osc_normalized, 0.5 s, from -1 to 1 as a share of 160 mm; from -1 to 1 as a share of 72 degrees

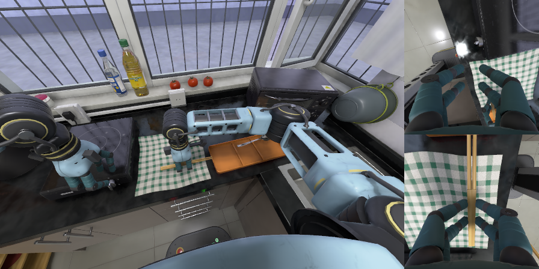R 394 -9 65, 0 0 -100, -100 -1 0, 9, tips 19 -12 130, 19 13 130, -19 12 130, -19 -13 130. L 353 224 175, 0 -1 -100, 97 -25 0, 25, tips 19 20 131, 19 -21 131, -19 -21 131, -19 21 131. Base. Head -14 50. Camera 128 -17 550, 62 -16 -77, -24 -97 0

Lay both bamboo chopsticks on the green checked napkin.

[0.002, 0.278, -0.235, 0.000, 0.001, -0.004, 1.00, 0.000, 0.000, 0.000, 0.000, 0.000, 0.000, 0.000, 0.000, 0.000, 0.000, 0.000, 0.000, -0.034, 0.019, -0.146, -0.001, 0.000, 0.146, 0.54, 0.000, 0.007, 0.002, 0.000, 0.000, 0.000, 0.000, 0.000, 0.000, 0.000, 0.000, 0.000, 0.000, 0.000, 0.000, 0.000, 0.000]
